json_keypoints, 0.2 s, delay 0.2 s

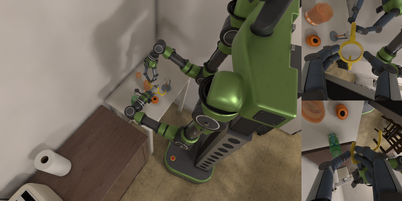R 470 -110 1047, -23 55 -80, -95 4 30, 7, tips 0 -10 145, 12 15 146, -12 13 146. L 415 -46 1046, -14 -90 -42, -36 -35 86, 55, tips 0 36 145, 12 -36 147, -12 -36 146. Camera 158 570 2048, 21 -46 -86, -92 -39 -2
{"right": {"points": [497.9, -176.4, 1143.0, 483.3, -111.0, 1042.5, 457.4, -110.0, 1050.6], "thumb": [0.0, -10.3, 145.4], "index": [11.5, 14.8, 146.4], "middle": [-11.5, 13.1, 146.3]}, "left": {"points": [431.6, 61.4, 1096.5, 401.7, -59.4, 1078.0, 428.5, -32.7, 1013.1], "thumb": [0.0, 36.3, 145.3], "index": [11.5, -36.0, 146.5], "middle": [-11.5, -35.8, 146.4]}}

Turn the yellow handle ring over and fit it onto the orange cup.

{"right": {"points": [499.3, -181.5, 1150.3, 488.3, -116.3, 1048.6, 454.9, -115.0, 1059.1], "thumb": [0.0, -15.0, 145.6], "index": [11.5, 19.5, 146.7], "middle": [-11.5, 17.6, 146.5]}, "left": {"points": [431.6, 61.4, 1096.5, 404.4, -56.7, 1071.5, 425.8, -35.4, 1019.6], "thumb": [0.0, 28.2, 144.0], "index": [11.5, -29.0, 145.5], "middle": [-11.5, -30.5, 145.7]}}
